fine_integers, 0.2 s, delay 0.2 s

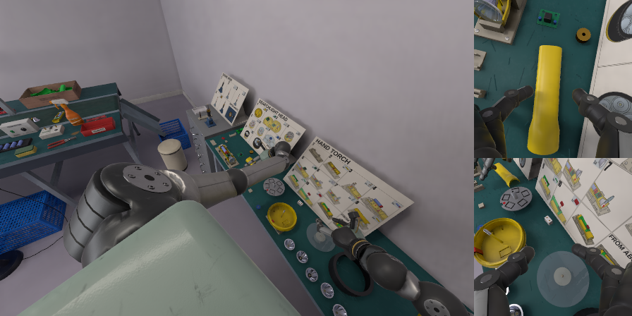R 535 -11 150, 50 59 -64, 75 -66 -1, 49, tips 0 -34 145, 23 103 129, 0 32 147, -23 100 131. L 664 434 52, 4 56 -83, 100 -7 0, 50, tips 0 35 145, 23 -102 129, 0 -34 147, -23 -101 131. Base. Head 46 46. Camera 111 58 764, 48 50 -72, 72 -70 0
53470,-1078,15012,-23271,-10568,-10947,4852,0,-3381,14523,2303,10259,12907,0,3241,14694,-2303,10039,13119,66415,43396,5223,-19528,-18274,-6038,5050,0,3469,14500,2303,-10206,12935,0,-3351,14653,-2303,-10070,13094,0,0,0,7983,8054

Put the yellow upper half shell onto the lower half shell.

53495,-1093,14993,-23274,-10567,-10943,4899,0,-3373,14531,2303,10295,12840,0,3184,14695,-2303,10265,12900,65822,43439,4735,-19525,-18275,-6033,5222,0,3489,14497,2303,-10250,12862,0,-3341,14649,-2303,-10333,12836,-1,-6,-3,7978,8055
